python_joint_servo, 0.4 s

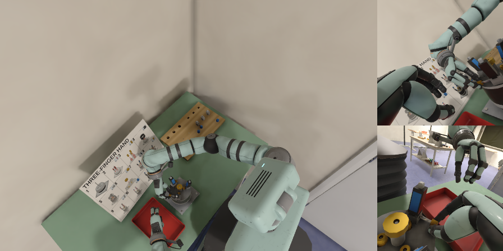R joints 69 17 -60 58 144 -108 -16, 411 20 906, -49 -16 -86, -32 95 0, 1, tips 14 29 105, 13 49 106, 6 38 54. L joints 50 77 -81 137 -21 -38 121, 390 123 957, 34 -47 -82, -71 44 -55, 24, tips 13 -21 104, 18 -58 105, 4 -58 105. Torso joints 283. Base. Camera 130 259 2086, 30 -44 -85, -84 -54 -1
right.servo_j([1.200, 0.297, -1.044, 1.004, 2.521, -1.892, -0.281])
right.gripper.move(0.001)
right.move_thumb(0.014, 0.029, 0.105)
right.move_index(0.013, 0.049, 0.106)
right.move_middle(0.006, 0.038, 0.054)
left.servo_j([0.874, 1.351, -1.406, 2.393, -0.362, -0.659, 2.106])
left.gripper.move(0.024)
left.move_thumb(0.013, -0.021, 0.104)
left.move_index(0.018, -0.058, 0.105)
left.move_middle(0.004, -0.058, 0.105)
torso.move(0.283)
base.move(0.000, 0.000, 0.000)

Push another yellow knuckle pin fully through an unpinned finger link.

right.servo_j([1.187, 0.313, -1.045, 1.041, 2.515, -1.880, -0.271])
right.gripper.move(0.000)
right.move_thumb(0.015, 0.038, 0.102)
right.move_index(0.014, 0.040, 0.103)
left.servo_j([0.874, 1.351, -1.406, 2.395, -0.361, -0.661, 2.105])
left.move_index(0.018, -0.058, 0.106)
